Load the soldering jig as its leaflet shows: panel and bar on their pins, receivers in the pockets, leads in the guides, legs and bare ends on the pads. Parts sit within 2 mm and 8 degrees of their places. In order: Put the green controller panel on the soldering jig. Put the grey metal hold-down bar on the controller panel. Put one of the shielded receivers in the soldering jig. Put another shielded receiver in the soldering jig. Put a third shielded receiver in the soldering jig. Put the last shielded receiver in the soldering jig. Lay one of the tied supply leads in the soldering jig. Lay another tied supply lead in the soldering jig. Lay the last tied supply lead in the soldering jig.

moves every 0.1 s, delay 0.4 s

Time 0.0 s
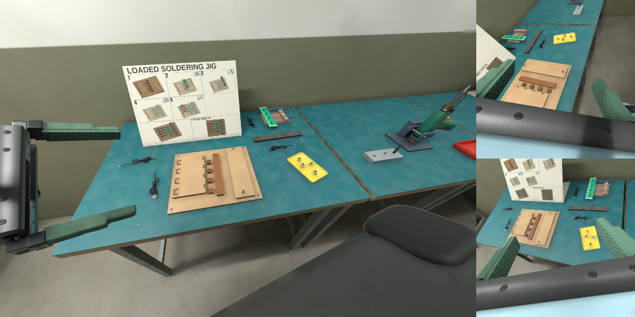C546 R565510296450551570583505555110e645532229 L460543283576539552539538416110e381582225 E477546

hold
B499498502
B497491508
B495483515
B493476522
B492471526
B492470527
B492472525
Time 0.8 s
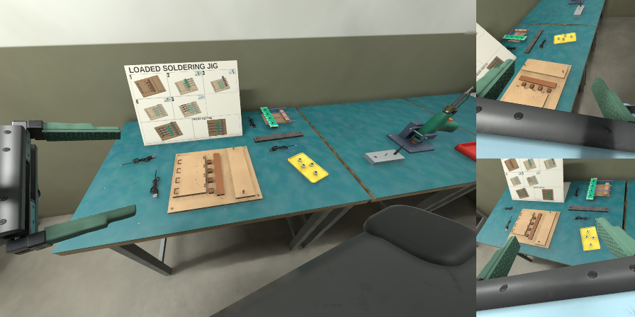C546 R565510296450551570583505555110e645532229 L460543283576539552539538416110e381582226 E477546

B493476521
B495483516
B498491509
hold
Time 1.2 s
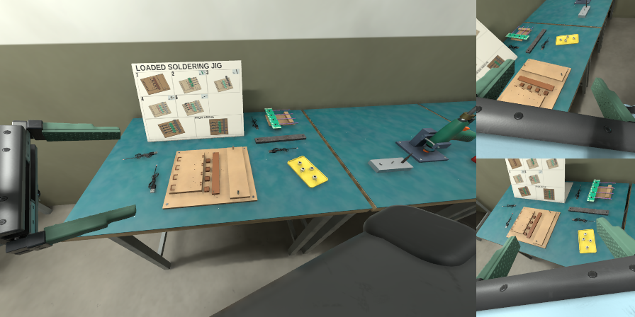C546 R565510296450551570583505555110e643532228 L459543283576539552539538416110e380582226 E477546

hold
hold
hold
hold
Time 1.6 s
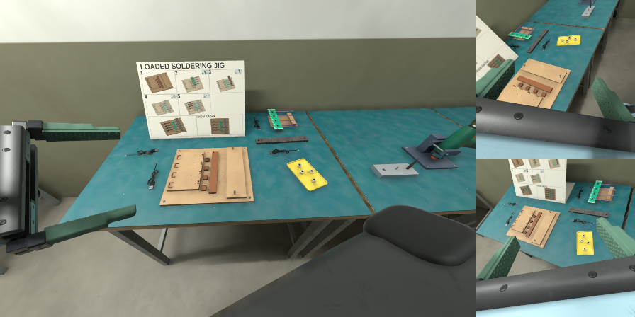C546 R565510296450551570583505555110e644532229 L459543283575539552539538416110e381582225 E477546

hold
R499501501500500500460 L499500500
R498507509500501500460 L493502502497498500500
R497514518499502499460 L487505504494496501500
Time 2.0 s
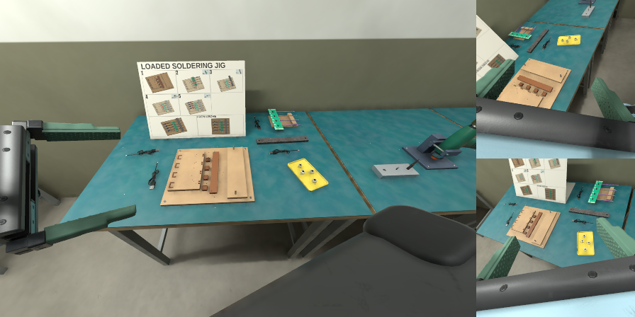C546 R565510296450551570583505555110e644532230 L459543283576539552539538416110e381582225 E477546

R496521528499504499470 L479509505491494501500
R494526536499505499500 L473514507488492501500
R493529540499506499500 L470520508486491501500
R493530542499506499500 L469525508486491501500
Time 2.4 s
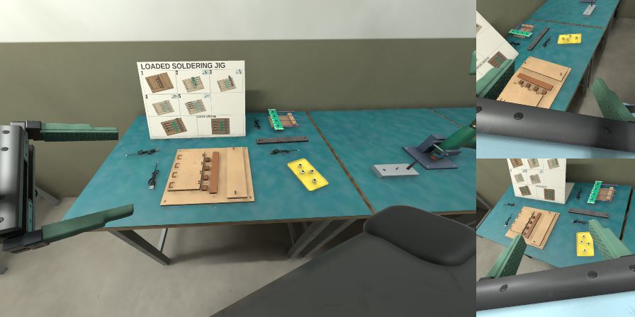C546 R564512298451551571584505555083e644532230 L457543284574541553540535416110e381582224 E477546

R494531543499506498500 L468530508486491500500
R493531542499506498500e497497540 L469533508486492500500
R493531542499506499500e496505544 L473532507488494500500
R493531543499506499500e493512548 L479528506491495500500
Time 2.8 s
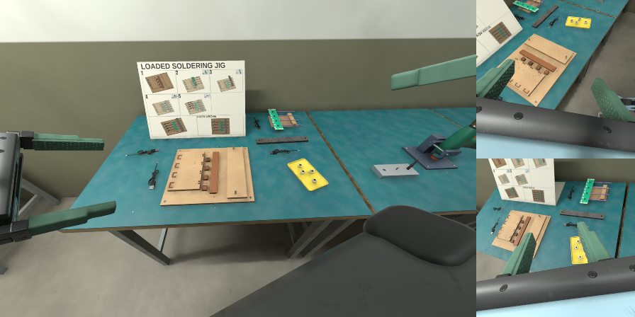C546 R562524314457553573588504548060e644527235 L446550287568552552550521416110e377579219 E477546

R494531543499506499500e491521549 L485521504493496500500
R494531543499506499500e488528549 L490514502495497500500
R493531543499507499500 L495507501
R493531543499507499500
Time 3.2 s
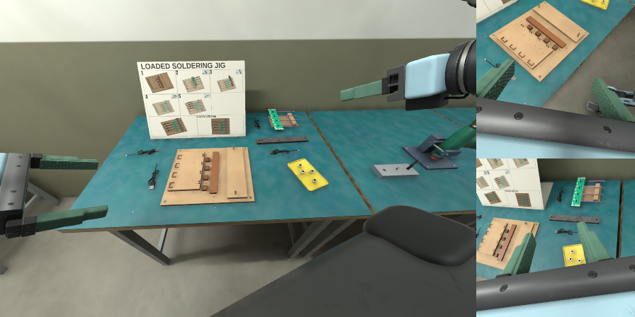C546 R559538333465556575591503540060e643526251 L434564290562561548558505419110e375581212 E477546

R493531543498506499500
R493531543498506499500
R493531543499506499500
R493531543499506499500
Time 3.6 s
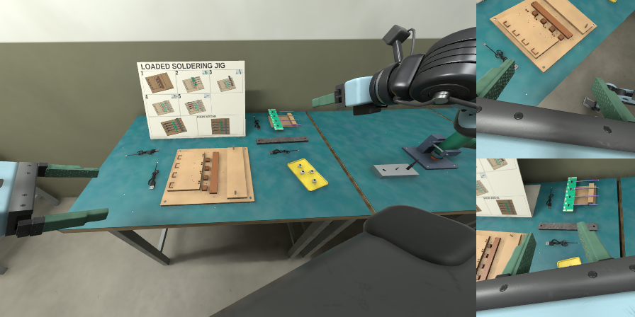C546 R556551351472558577595503532060e638537272 L430569291561564547561500421110e374582209 E477546

R493531543499507499500
R494531543499507499500
R494531543498506499500
R493530543498506499500
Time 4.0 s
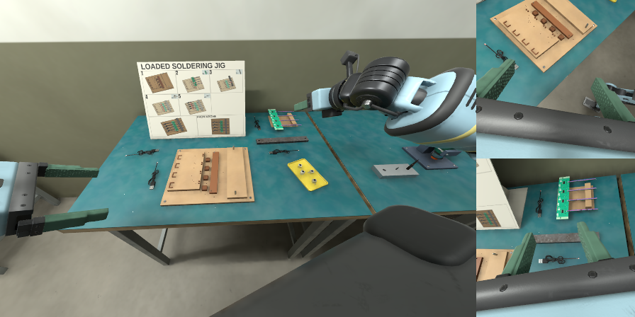C546 R553565370480561577597502524060e628552287 L430569291561564547561500421110e374582209 E477546

R493529543499506499500
R493529541499506499500
R494527537499505499500
R495522532499505500500
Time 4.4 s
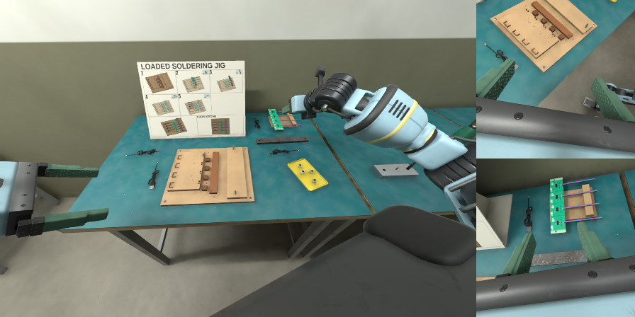C546 R550579388488563576599501515060e616563298 L430569291561564547561500421110e374582209 E477546

R497516524
R497510515500502500500
R499505508
hold
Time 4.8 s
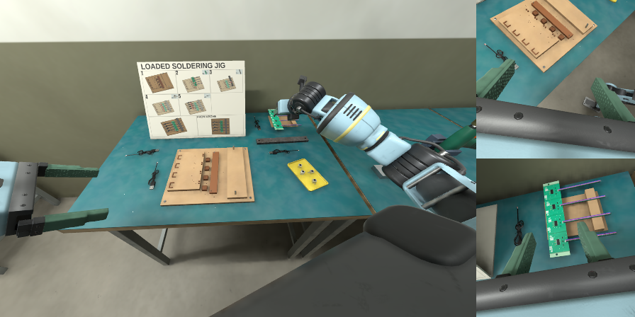C546 R547591405495565576600500507060e601570306 L430569291561564547561500421110e374582209 E477546

R500499500
hold
hold
hold
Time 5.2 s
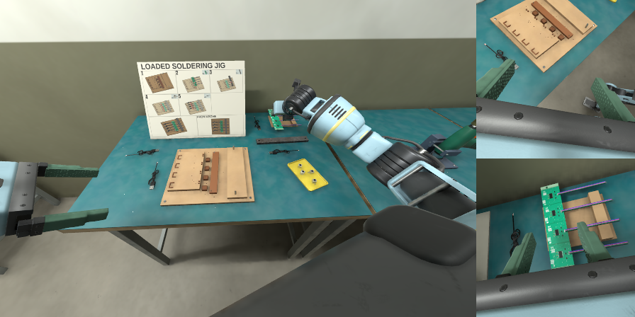C546 R547595411497566575600500504060e594572309 L430569291561564547561500421110e374582209 E477546

R499508508500500499490
R498516516
R497521520
R497521520
R498519515
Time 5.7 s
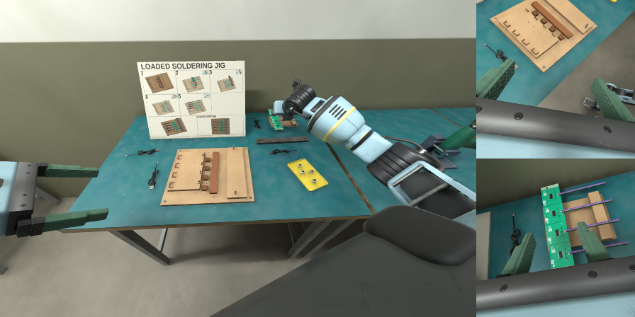C546 R547595411497566575600500504060e594572309 L430569291561564547561500421110e374582209 E477546

R499514509
R500508504
hold
hold
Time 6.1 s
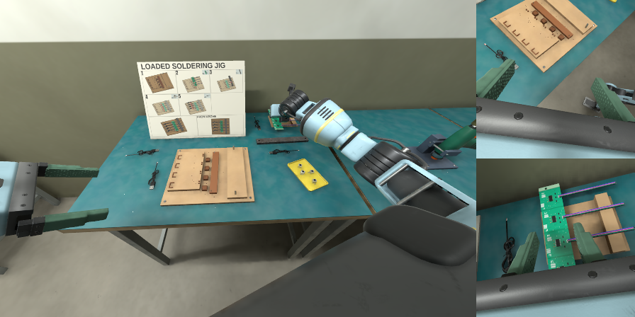C546 R546603419497566575600499504050e586573311 L430569291561564547561500421110e374582209 E477546

hold
R500500500500501500460
R500500500500500500460
R500500500500500500460
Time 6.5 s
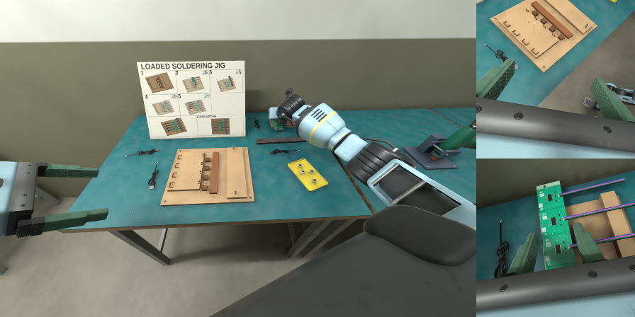C546 R545607421497566575600499504050e583574312 L430569291561564547561500421110e374582209 E477546

R501500500500500500490
R500500500500500500490
R500500500500500500490
R500494500
R500483500
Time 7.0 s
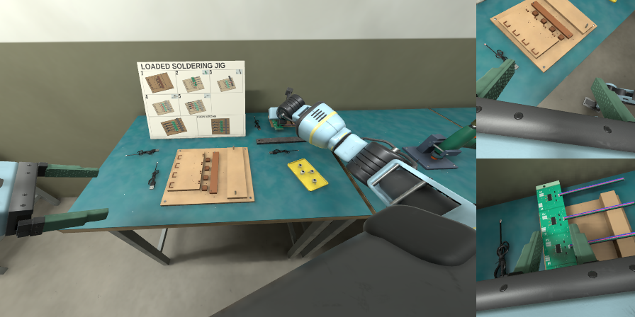C546 R545607421497566575600499504039e583574312 L430569291561564547561500421110e374582209 E477546

R498476490
R495477471
R493483457
R492486450
R488490449e526501488
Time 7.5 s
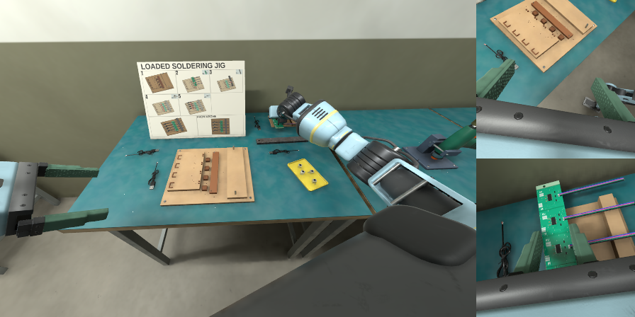C546 R545604421497566575600499504039e584573312 L430569291561564547561500421110e374582209 E477546

R483492450
R476494452
R471496454
R466499457
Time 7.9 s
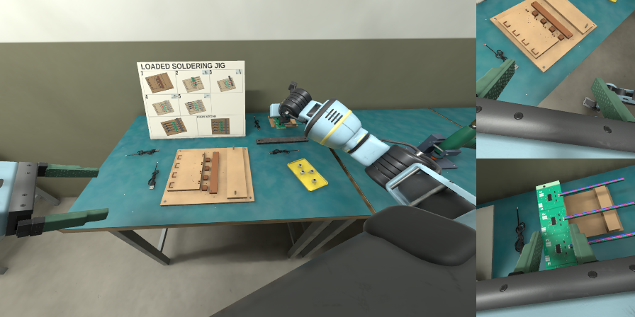C546 R542596405497565576600499504039e595574307 L430569291561564547561500421110e374582209 E477546

R463500459
R461501461e476508507
R459502463e474499511
R458501466e472489515
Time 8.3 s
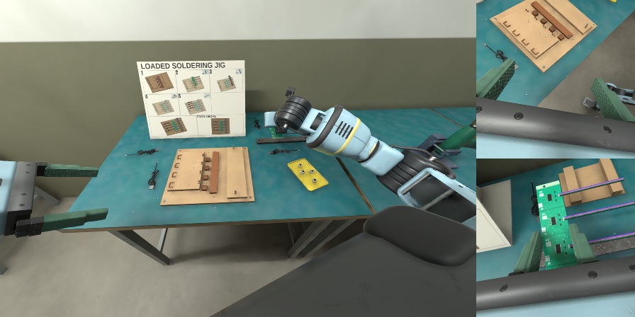C546 R533592384497565576600500504039e599575305 L430569291561564547561500421110e374581209 E477546

R457502467e469484517
R457503467e465482517
R457503467e461481516
R457503468e458479514
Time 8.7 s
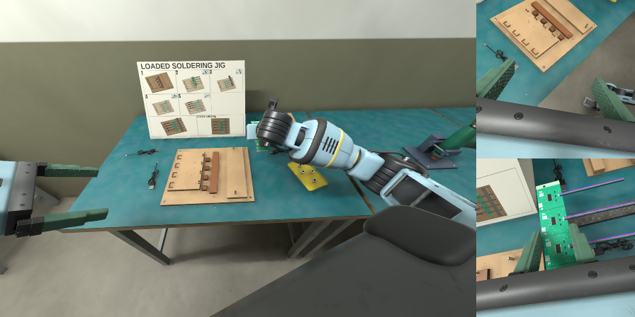C546 R516593367497565576600500504039e590577308 L430569291561564547561500421110e374581209 E477546

R458504469e456478511
R462508472e459480507
R469514477e465484503
R479518484e475488501
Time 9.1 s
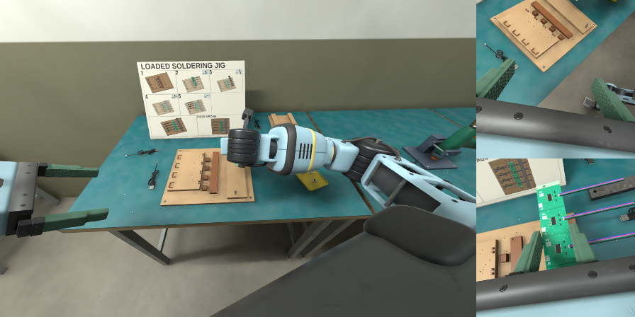C546 R497594353497565576600500504039e575570315 L430569291561564547561500421110e374582209 E477546

R490518492e487491501
R497513498e495494501
Re498498500
hold
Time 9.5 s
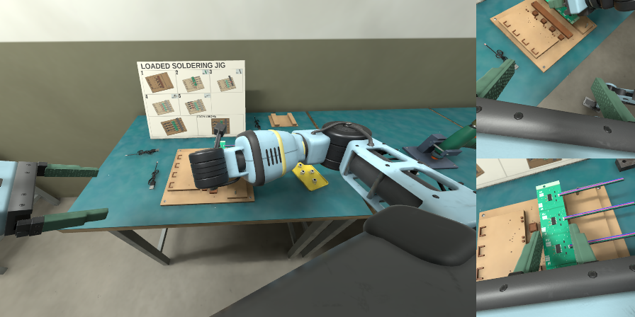C546 R481597341497565576600499504039e557562318 L430569291561564547561500421110e374581209 E477546

hold
hold
R499504499e498498500
R499507499500501500500e495497500
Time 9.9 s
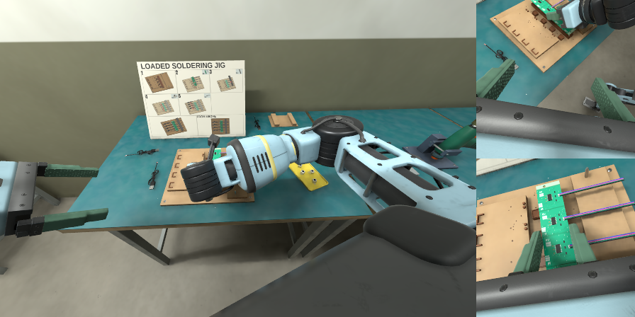C546 R478603339497566575600500504039e553559319 L430569291561564547561500421110e374581209 E477546

R499506500e497494501
R500504500e498493501
R500503500e498493501
R500503500e498494501
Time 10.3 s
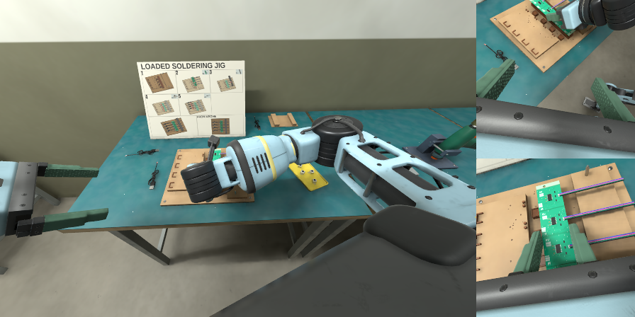C546 R478604338497566575600500504039e553559319 L430569291561564547561500421110e374582209 E477546

R500503500e498493501
R500503500e498493501
R500502500e499493501
Re497494500
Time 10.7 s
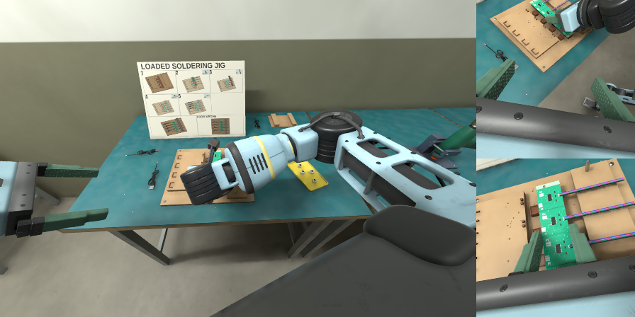C546 R477606339498566576600500503039e551556319 L430569291561564547561500421110e374581209 E477546

R500501500
hold
hold
R500500500500500500510
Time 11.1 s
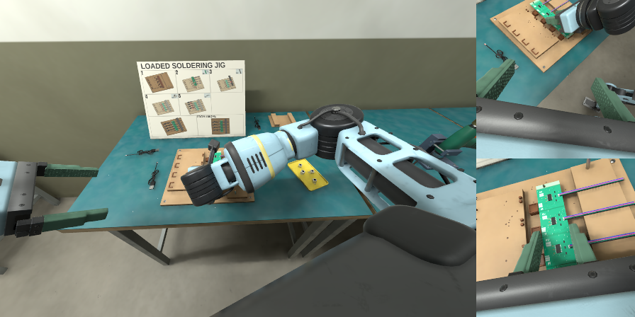C546 R478607338498566575600500503039e551553319 L430569291561564547561500421110e374582209 E477546

R500500500500500500506
hold
R500500500
R500494499
R500484498e501485502
